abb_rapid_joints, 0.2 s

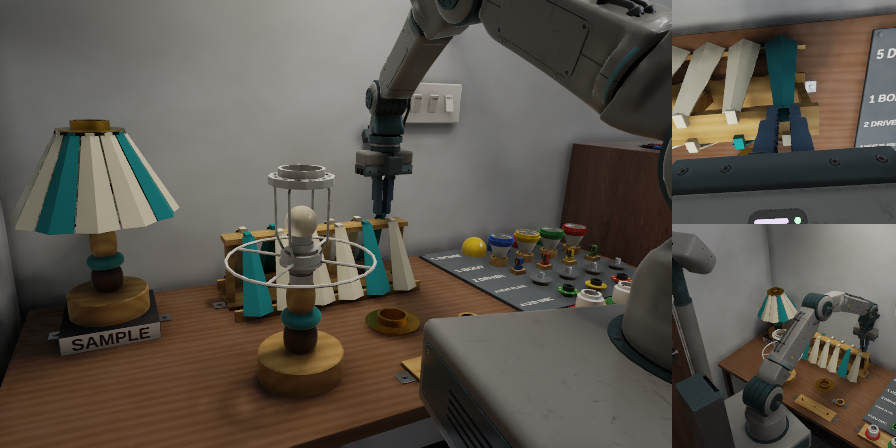R joints -15 56 -14 67 13 59 -13, 707 89 935, 1 -1 -100, 23 -97 1, 11. Torso joints 569. Base. Camera -206 389 1157, 94 -21 -26, -21 -98 2
MoveAbsJ [-15.5,55.5,-14.3,66.5,13.3,59.0,-12.6], vmax, fine, tool0;
g_MoveTo 11.2;
Set_torso [569.3];
Set_base [0.0,0.0,0.0];

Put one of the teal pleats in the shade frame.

MoveAbsJ [-16.1,52.5,-14.6,66.7,12.6,61.9,-11.9], vmax, fine, tool0;
g_MoveTo 9.4;
